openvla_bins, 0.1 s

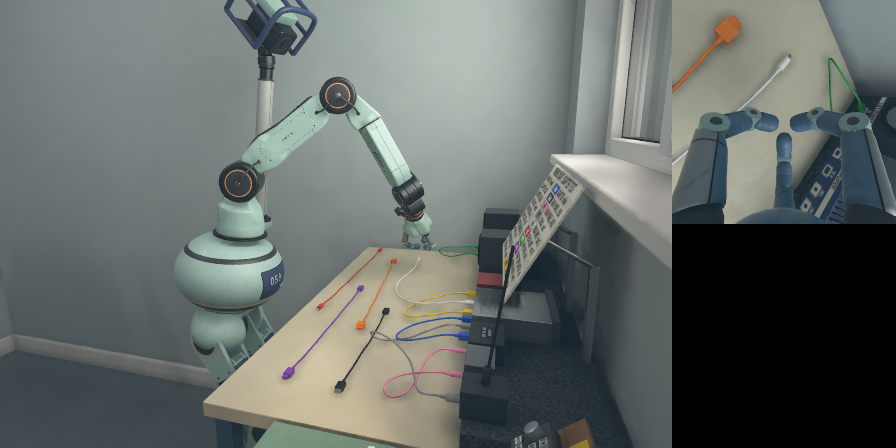R 293 75 1541, 31 68 67, 95 -29 -14, 15, tips 0 -15 133, 14 8 132, -13 8 133. Base. Camera 487, -3 -98 -21

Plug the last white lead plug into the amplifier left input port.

129 133 139 129 121 127 27 128 128 128 128 128 128 128 128 128 128 128 128
